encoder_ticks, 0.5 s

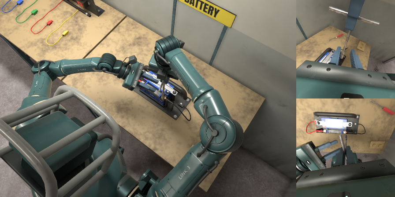R joints 122 9 -111 82 -55 82 49, 458 2 1085, -1 1 -100, 26 -96 -1, 7. L joints 46 49 -49 122 -97 44 -15, 439 40 1020, 31 -85 -42, -94 -34 0, 30. Torso joints 389. Base. Camera 115 -216 1861, 29 26 -92, 61 -79 -4
3441,2154,788,2979,1417,2978,2603,7,2566,2610,1494,3437,945,2550,1874,30,389,0,0,2048

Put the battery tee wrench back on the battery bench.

3436,2157,798,2980,1411,2986,2549,0,2575,2536,1458,3395,873,2549,1902,0,389,0,0,2048
